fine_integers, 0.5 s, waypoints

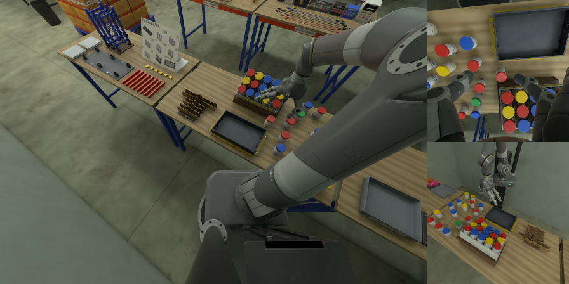R 477 -181 288, -4 3 -100, 64 77 0, 78, tips 0 -59 176, 30 125 157, 0 42 178, -30 125 157. Base. Camera 3 156 859, 45 0 -89, 0 -100 0
47727,-18132,28847,-10596,-29068,-189,7824,0,-5928,17595,3034,12466,15698,0,4226,17807,-3034,12467,15698,0,0,0

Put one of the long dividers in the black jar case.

54839,-8573,25392,-14994,-26939,-492,3717,0,-3865,17593,3034,12502,15721,0,1941,17812,-3034,12502,15721,3,0,2
